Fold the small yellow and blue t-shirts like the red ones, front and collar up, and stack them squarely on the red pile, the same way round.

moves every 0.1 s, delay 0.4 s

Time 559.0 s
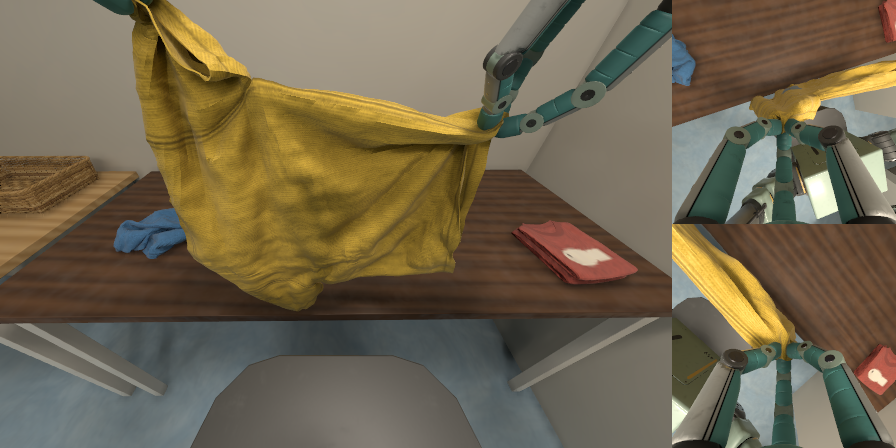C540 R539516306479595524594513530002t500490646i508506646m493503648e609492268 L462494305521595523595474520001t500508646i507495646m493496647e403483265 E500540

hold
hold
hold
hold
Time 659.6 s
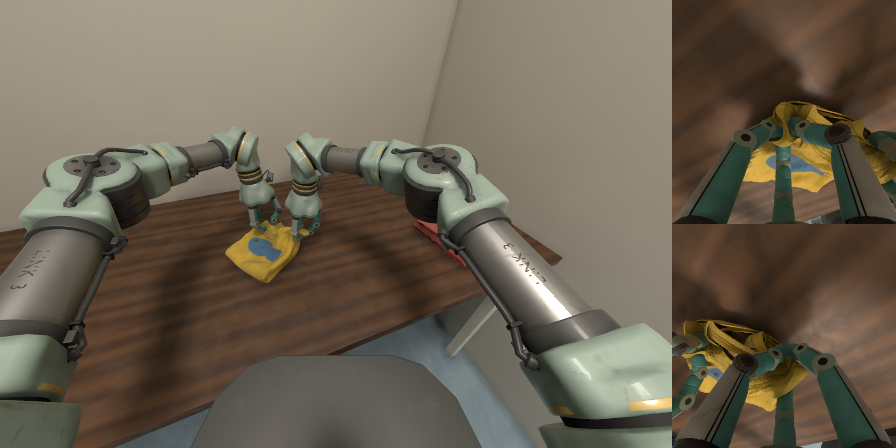C541 R476609367484599503559512420000t500498647i505505648m488508646e539543320 L447611379508600495595494531007t500513645i503497647m486491642e415544316 E500540

R496481487497501506500 L495479489497501500500
R495480487498501505500 L495480488497501500500
R495481487498501505500 L495480488497501500500
R495480487498501505500 L495482488497501500500
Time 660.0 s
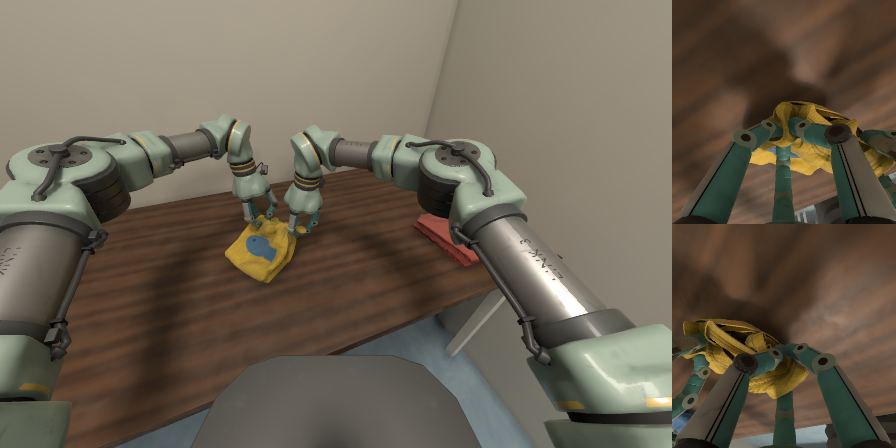C541 R474604364476597500557514419000t500498647i505505648m488508646e544541321 L446604376509599495594493532007t500513645i503497647m486491642e412539314 E500540

R496480486498502505500i462476459 L495482487497501500500
R495480485497502505500 L495482487497501500500
R495481485498501505500 L495482486497501500500
R495482485498500504500 L494481486
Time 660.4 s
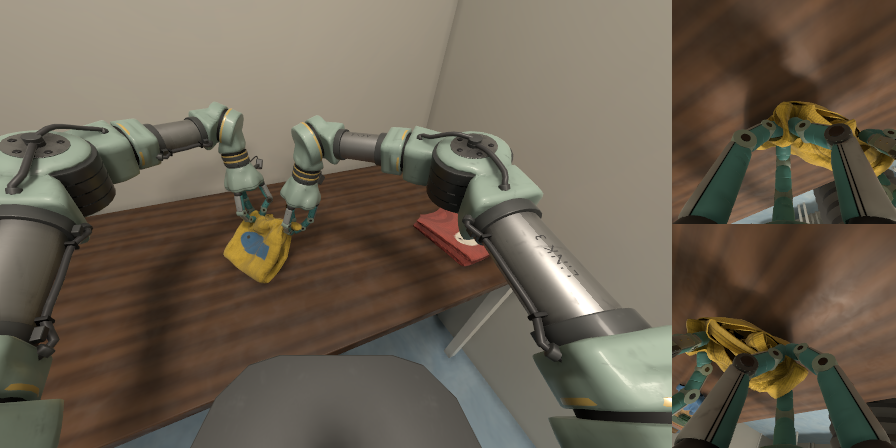C541 R472598360471596498555515418000t500498647i505505648m488508646e547538320 L444597372510599491595494531007t500513645i503497647m486491642e410535312 E500540

R495483484498500503500 L494482485498500501500
R495483484498500502500 L494482484498500501500
R495484485499500502500 L495485484498500501500
R496487487499500503500 L496487486498500501500
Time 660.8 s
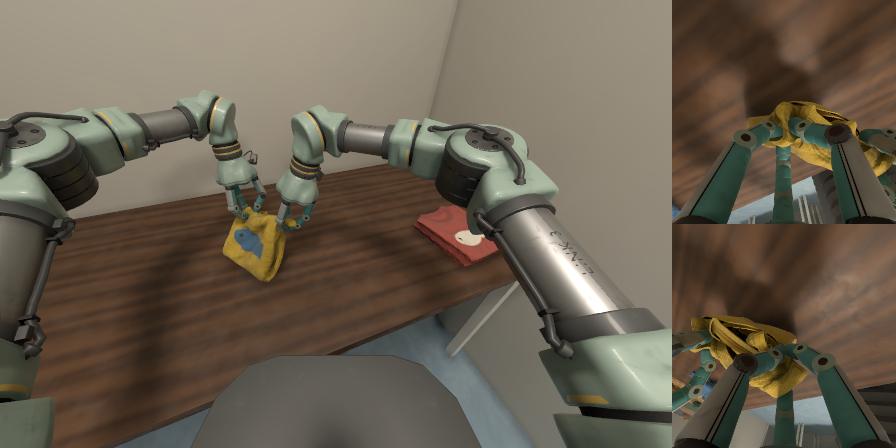C541 R469591355465594496553516417000t500498647i505505648m488508646e550536320 L442592368510599488595494530007t500513645i503497647m486491642e407531310 E500540

R497491489 L497491489
R499493492 L498493492
R500495495
hold
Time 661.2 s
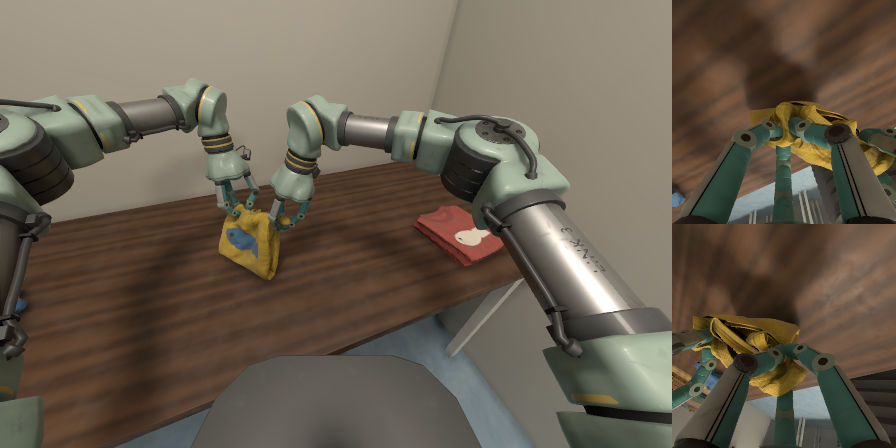C541 R467586351463593495552516416000t500498647i505505648m488508646e551533320 L440586363509599486595496530007t500513645i503497647m486491642e404527307 E500540

hold
L501498498
hold
hold
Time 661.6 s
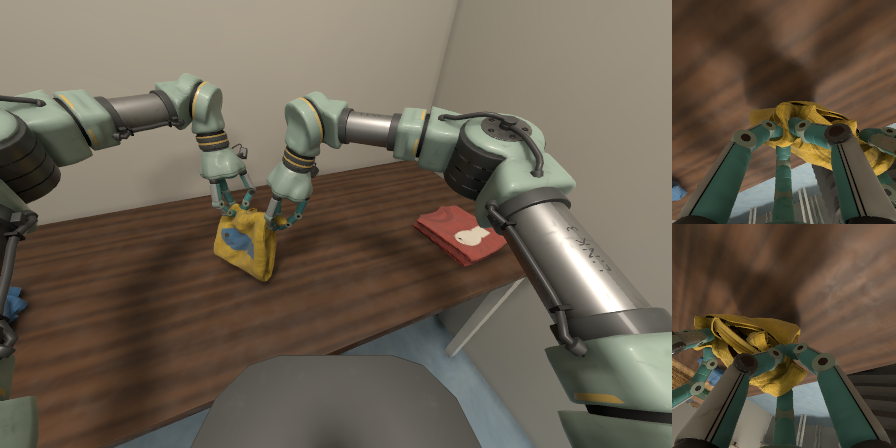C541 R467585349462592494552516416000t500498647i505505648m488508646e552533320 L439585362508599485595496530007t500513645i503497647m486491642e403526306 E500540

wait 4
R501494499500499500500 L500494498499498500500
R501489499500497500500 L499490497499496500500
R502482499500495501500 L499483495500494500500
R503478499500493501500 L500478492500493501500
R506476499500491500500 L502475490500491501500
R509477500500489499500 L506476488500489500500
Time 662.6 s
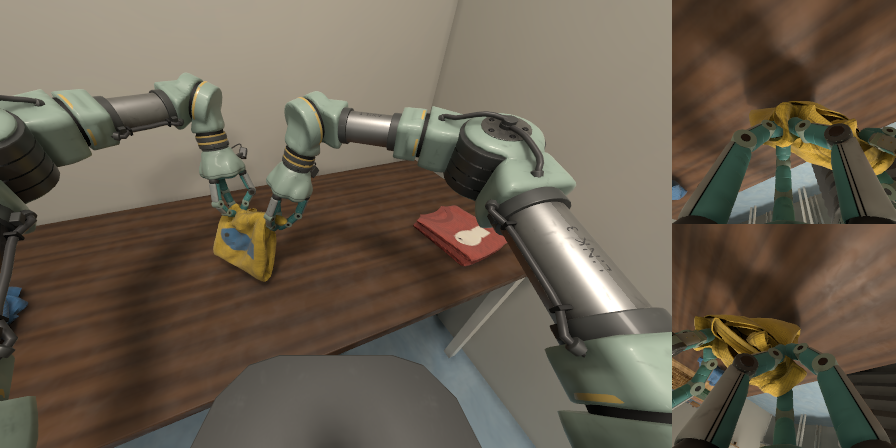C541 R467584349462592494552516416000t500498647i505505648m488508646e551532319 L439584361509598485595497531007t500513645i503497647m486491642e403526306 E500540

R515480501500488499500 L512480489501488500500
R521484502500488499500 L519484491500488500500
R526487503501489499500 L524487493500489500500
R529489504501491499500 L527489494500491500500
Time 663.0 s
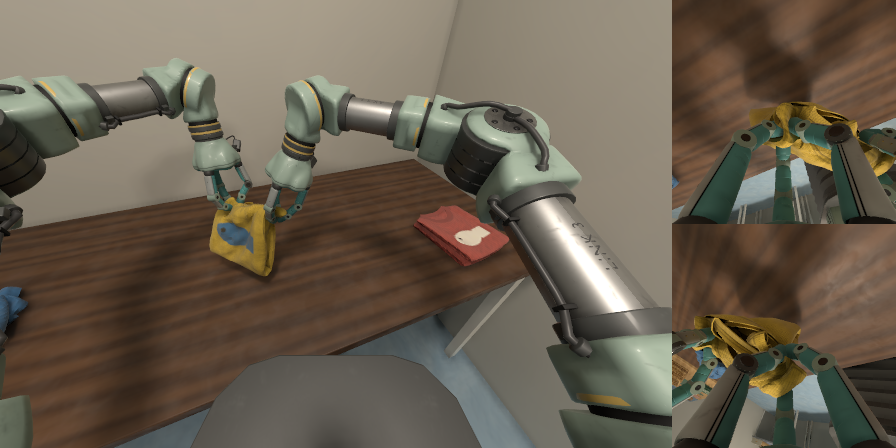C541 R468577349463592490560516421000t500498647i505505648m488508646e550528318 L438577359509598485592497540007t500513645i503497647m486491642e402522303 E500540

R530490504501492499500 L527490494501492500500
R530492504500492499500 L527491494501492500500
R529492503500491499500 L528493493500491500500
R529493503500490499500 L528494492500490500500
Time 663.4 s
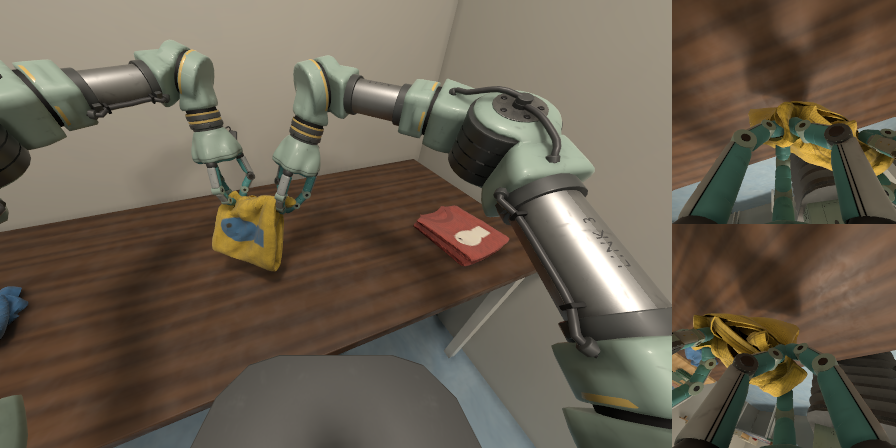C541 R474572350466593486570515430000t500498647i505505648m488508646e553525317 L445572357512599487585497552007t500513645i503497647m486490642e403520303 E500540

R529494503501489499500 L528495491500489500500m526517480
R528496504501488499500 L528495490501488500500
R527497504501487499500 L527496490501487500500
R525497504501486499500 L526497489500486500500
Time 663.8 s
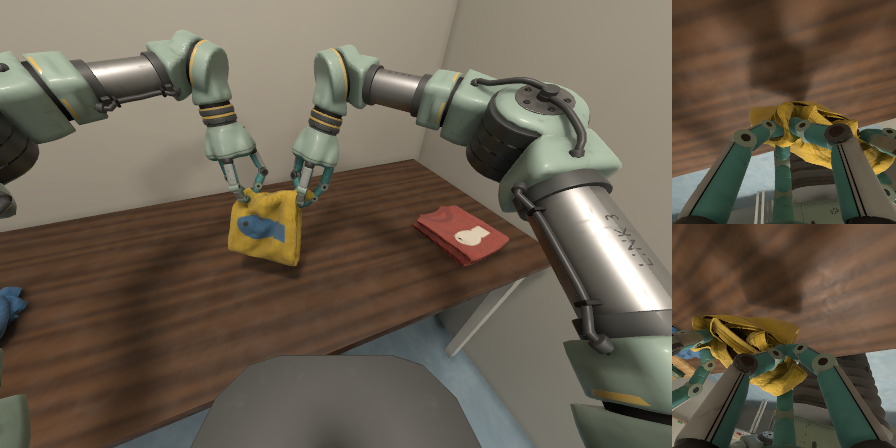C541 R484570352468593483577515438000t500498647i505505648m488508646e557523316 L454570355513599489580496560007t500513645i503497647m486490642e405519304 E500540

R525497504501486499500 L525497489500486500500
R524497504501486499500 L526497489500486500500
R524497503501487499500 L526497489501487500500
R524497503501487499500 L527497489501487500500
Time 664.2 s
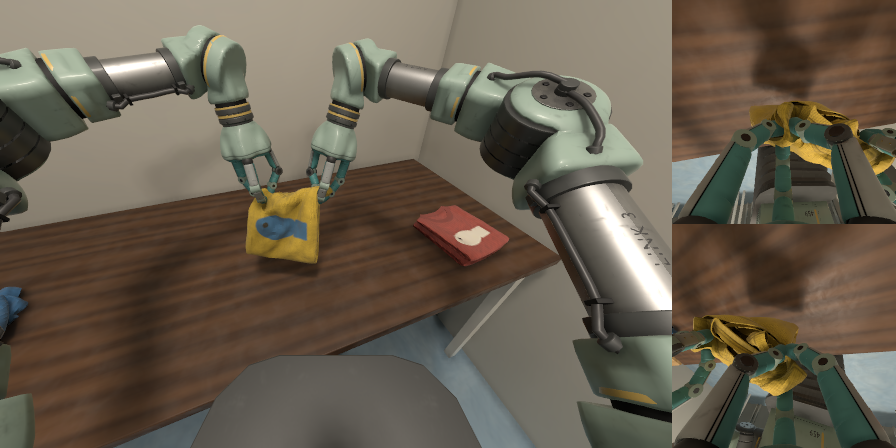C541 R493569354472594479585515450000t500498647i505505648m488508646e560522316 L463569352514599492570496571007t500513645i503497647m487490642e407518305 E500540

R524497503501487499500 L527497489500486500500
R524497503501486499500 L528497489500486500500e513504508
R523497503502486499500 L528497489500486500500
R523497503502486499500 L528497489500487500500
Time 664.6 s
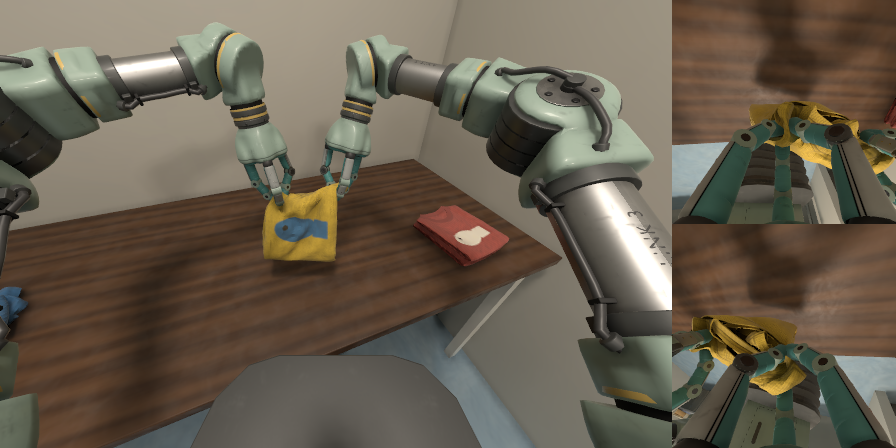C541 R502568355477594476592514465000t500498647i505505648m488508646e561521315 L472568349515599495558496581006t500513645i503497647m487490642e410518306 E500540

R523497503501486499500 L529497489500487500500
R522497502501486499500 L529497489501487500500
R521497502501487499500 L528497490501486500500
R520497502501487499500 L527497490501486500500
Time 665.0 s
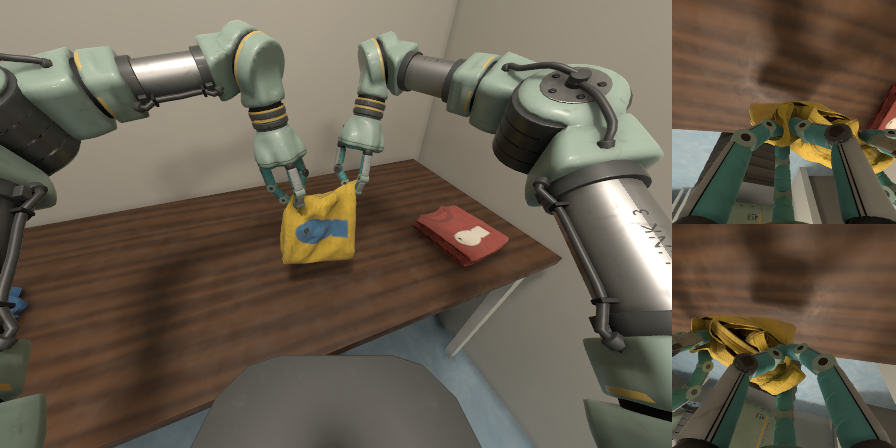C541 R509568357481595474597514478000t500498647i505505648m488508646e561520315 L480568346515599497546496589006t500513645i504497647m487490642e413519308 E500540

R520497502501487500500 L528497490500487500500
R520498502502487500500 L528497490500487500500
R521498501502487500500 L529497491500487499500
R520497501501487499500 L529497491500487500500
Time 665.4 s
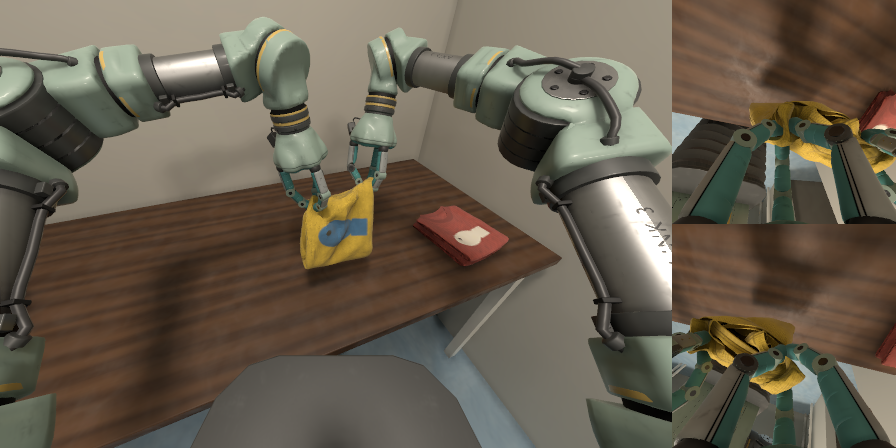C541 R517567358486595473599513495000t500498647i505505648m488508646e562519314 L490567343515599500531495595006t500513645i504497647m488490642e419518310 E500540

R518497500501488499500 L526497492500488500500
R514498500501489499500 L522497493501490500500
R511498499501492500500 L516498494501492500500
R507498499501494500500 L511498495500494500500
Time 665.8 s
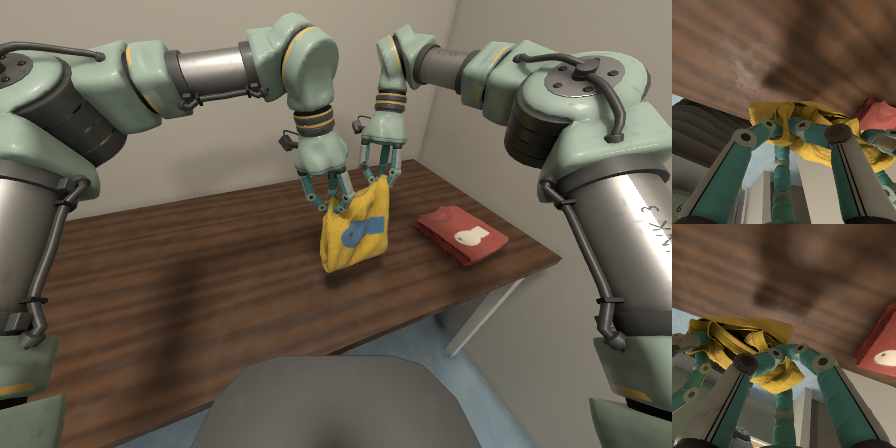C541 R524566360491596473598513512000t500498647i505505648m488508646e563517313 L501566340515599503514495599006t500513645i504497647m488490642e428517312 E500540

R504498499 L506498497
hold
Li463522460
hold
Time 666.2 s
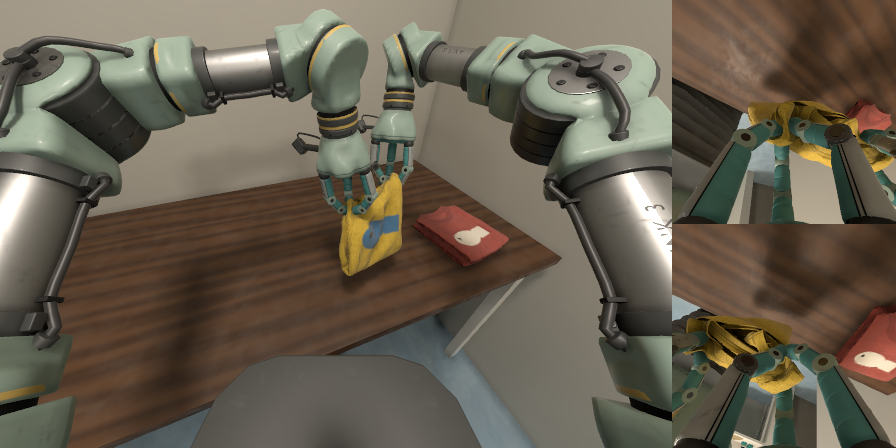C541 R529566361495596473596512524000t500498647i505505648m488508646e563516313 L508566338514599505502494600006t500513645i504497647m488490642e434516313 E500540

hold
hold
hold
R499500497 L499499499
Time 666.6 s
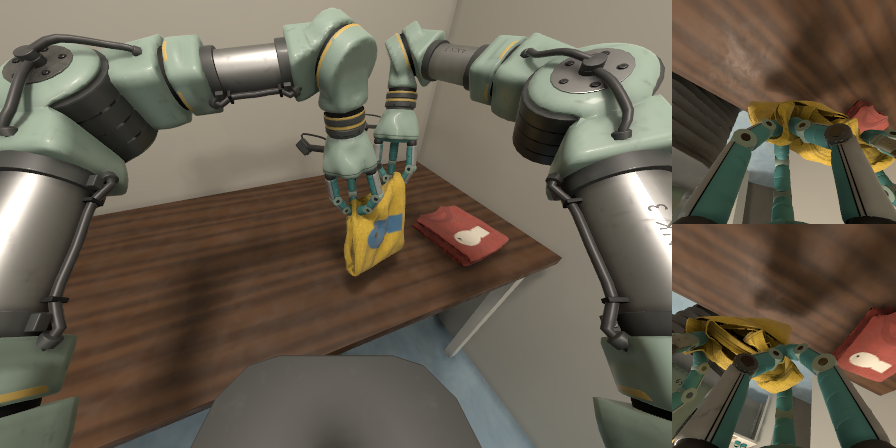C541 R530566361496596473596512526000t500498647i505505648m488508646e563516313 L509566338514599505500495600006t500513645i504497647m488490642e434516313 E500540

R498500497
hold
R499499497
hold
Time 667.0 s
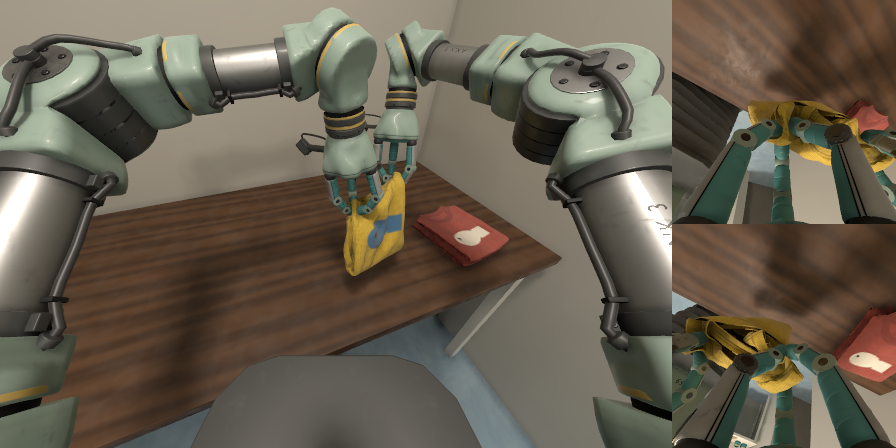C541 R530566361496596473596512526000t500498647i505505648m488508646e563516313 L509566338514599505500495600006t500513645i504497647m488490642e434516313 E500540

hold
hold
hold
B500499499
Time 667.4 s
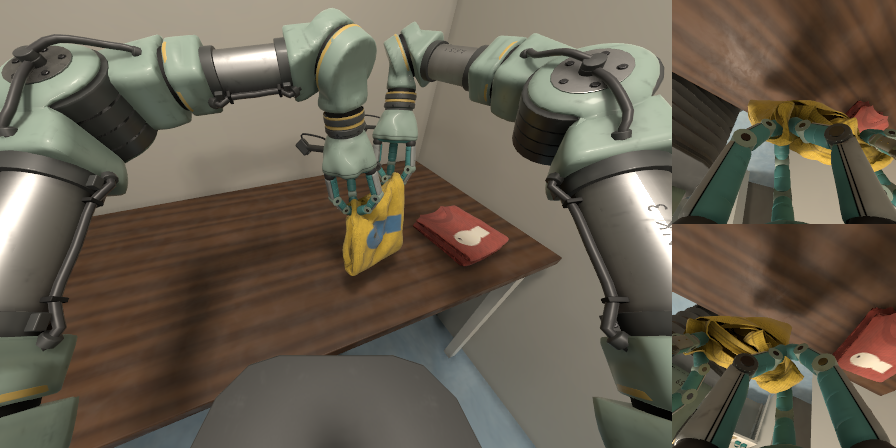C541 R530566361496596473596512526000t500498647i505505648m488508646e563516313 L509566338514599505500495600006t500513645i504497647m488490642e434516313 E500540

B504494494
B510483483
B516470471
B521459461
B525451454
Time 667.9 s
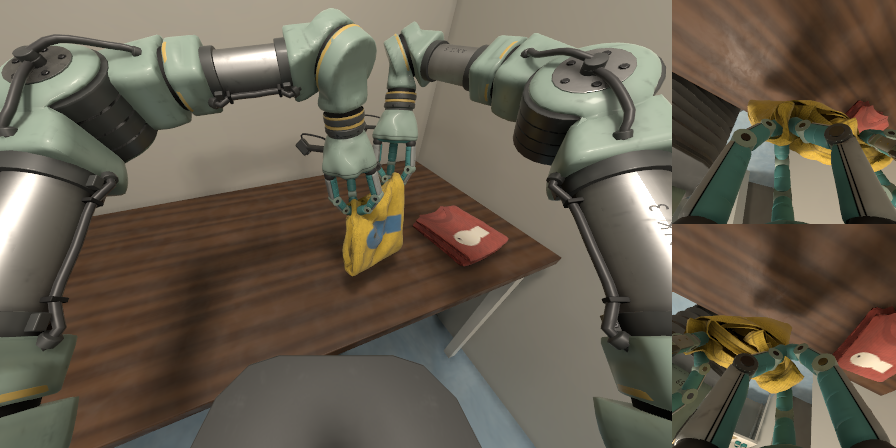C540 R530566361496596473596511526000t500498647i505505648m488508646e565516313 L509566338515599505500495600006t500513645i504497647m488490642e435516313 E500540

B528446449
B528445447
B527447449
B524452454
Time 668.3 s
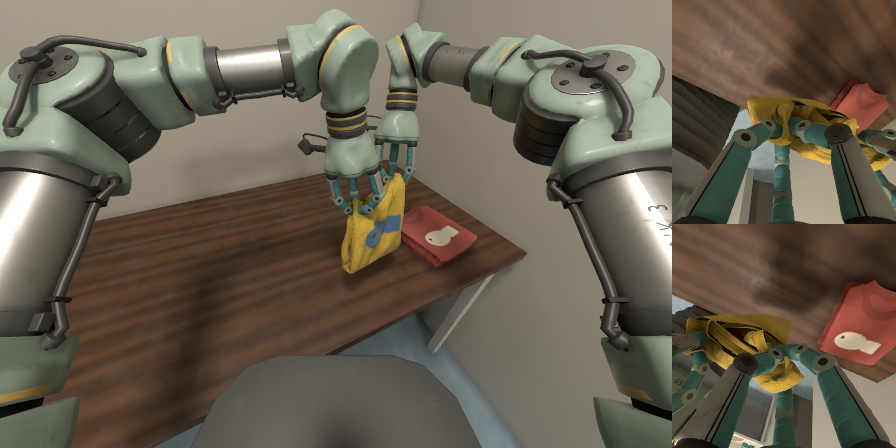C541 R531566361496596473596512526000t500498647i505505648m488508646e565517313 L510566338514599505500495600006t500513645i504497647m488490642e436516313 E500540

B520460461
B515471471
B509483483
hold
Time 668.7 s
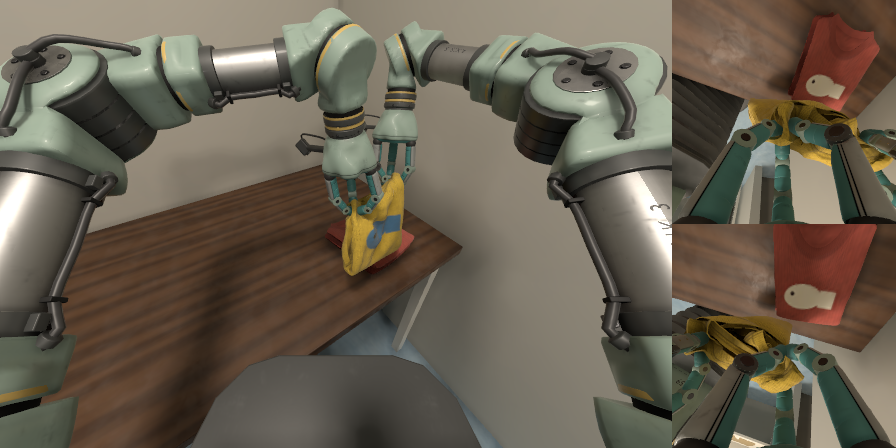C541 R529566360495596473596512526000t500498647i505505648m488508646e563516312 L509566337514599505500495600006t500513645i504497647m488491642e433516312 E500540

hold
hold
hold
hold
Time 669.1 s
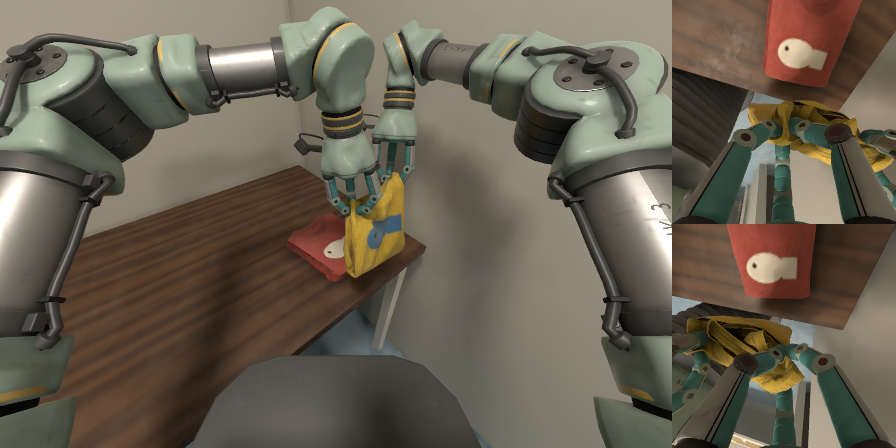C541 R528566360495596473596512526000t500498647i505505648m488508646e561516312 L507566337514599505500495600006t500513645i504497647m488491642e431516312 E500540

hold
hold
hold
hold
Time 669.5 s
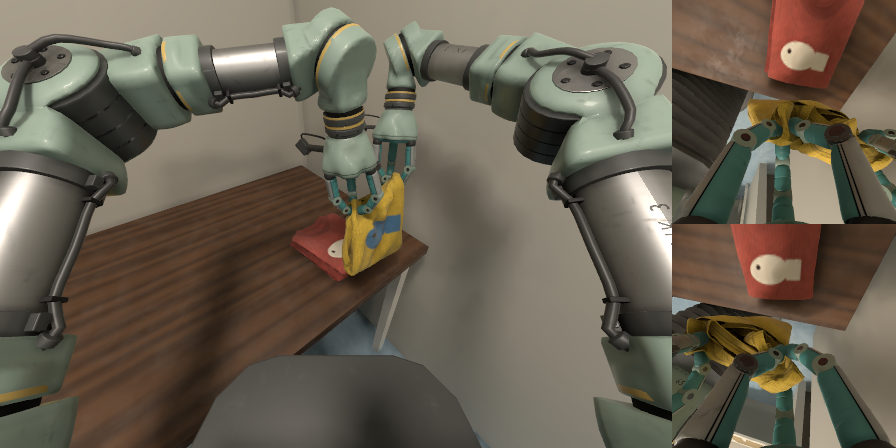C541 R530566361496596473596512526000t500498647i505505648m488508646e564516313 L509566338514599505500495600006t500513645i504497647m488491642e435516313 E500540

hold
hold
hold
hold
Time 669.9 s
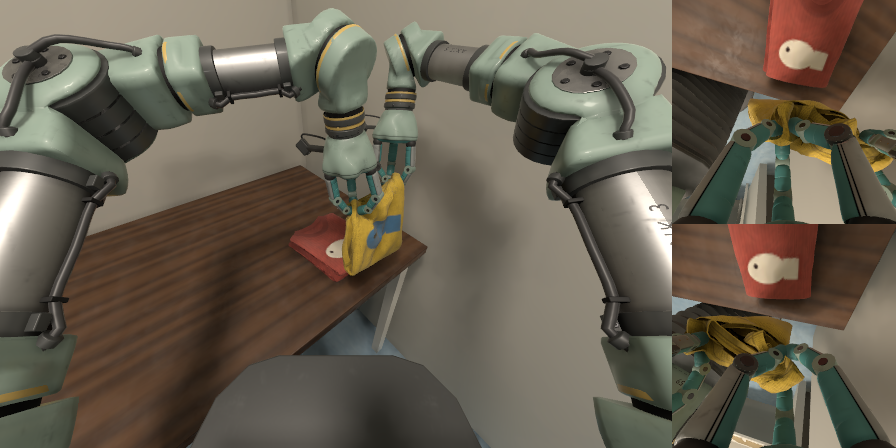C541 R530566361496596473596512526000t500498647i505505648m488508646e564516313 L509566338514599505500495600006t500513645i504497647m488491642e434516313 E500540

hold
hold
hold
R497499500 L497499500
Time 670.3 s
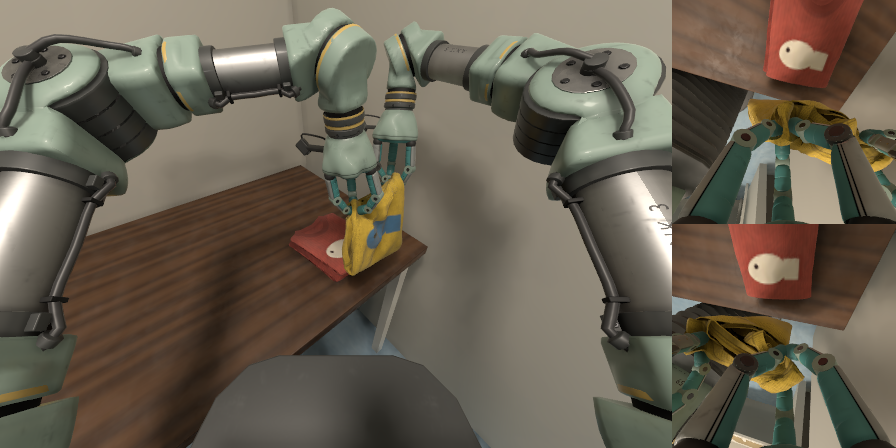C541 R530566361496596473596512526000t500498647i505505648m488508646e563516313 L509566338514599505500495600006t500513645i504497647m488491642e434516313 E500540

R495500502 L495500502
R491502504501500501500 L491501505501499501500
R489504506501499501500 L489503507
R487505508502499501500 L487505509502499501500
